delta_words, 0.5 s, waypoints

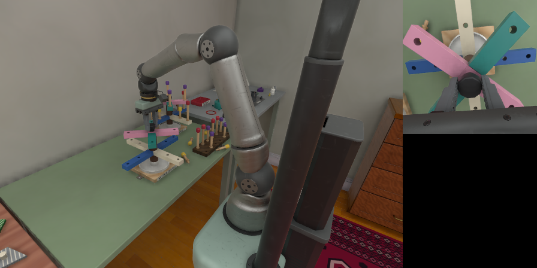R -199 399 829, 0 100 0, -56 0 -83, 34. Base. Camera 618, 2 46 89, 100 -4 0

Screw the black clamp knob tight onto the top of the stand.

R down 1 ccw 3 open 11 B500500500
